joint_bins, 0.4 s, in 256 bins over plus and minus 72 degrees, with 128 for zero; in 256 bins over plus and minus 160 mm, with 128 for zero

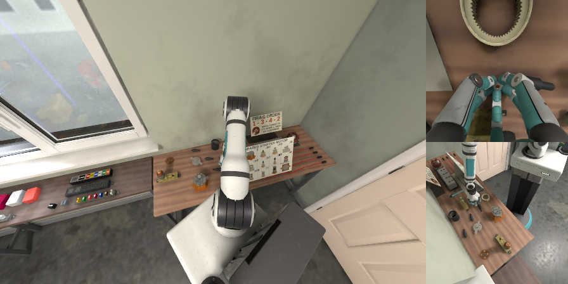R joints 45 63 106 2 11 -57, 377 -318 16, 1 0 -100, 98 18 1, 15, tips 0 -14 147, 16 -4 147, 10 14 147, -9 12 147, -13 -4 146. Torso joints 866. Base. Camera 1 134 1008, 49 -42 -77, -65 -76 0

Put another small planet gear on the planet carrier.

128 127 128 128 128 128 0 128 128 128 128 128 128 128 128 128 128 128 128 128 128 128 128 128 128 128
